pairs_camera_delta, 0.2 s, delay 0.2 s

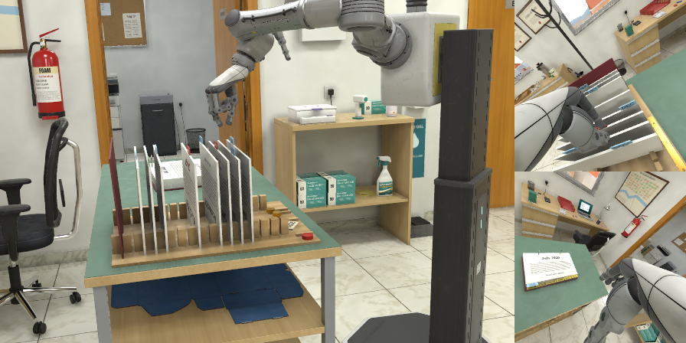R 56 -414 1994, 4 97 23, -81 -10 57, 104, tips 9 -10 133, 25 112 135, 7 113 135, -11 113 131. L -89 -138 1482, 9 96 25, 91 -18 38, 1, tips 16 -38 135, 17 -63 136, 7 -47 80, -11 -43 72. Base. Camera 1333, -3 -97 -23

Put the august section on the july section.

R: position x=+0 y=+0 z=+0 | L: position x=+13 y=+37 z=-58 rotation rx=-0.5 ry=+9.0 rz=+4.7 grip=-1 thumb thumb_x=+0 thumb_y=+0 thumb_z=+0 index index_x=+0 index_y=+0 index_z=+0 middle middle_x=+0 middle_y=+0 middle_z=+0 ring ring_x=-1 ring_y=+0 ring_z=+0 | base forward=+0 left=+0 turn_left=+0.0
